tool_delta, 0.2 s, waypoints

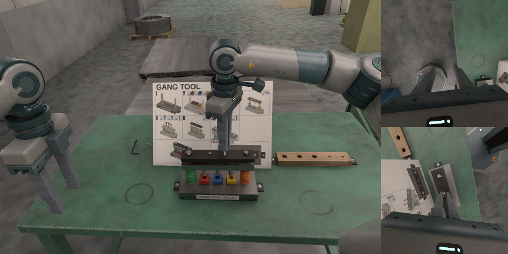R 67 452 593, 0 100 0, -51 0 -86, 9. L -294 397 378, -1 100 0, 9 0 100, 57. Base. Camera 1485, -4 54 84, 100 7 0

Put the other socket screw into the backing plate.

R500500506500500500491 L500500500500500500500 B500500500
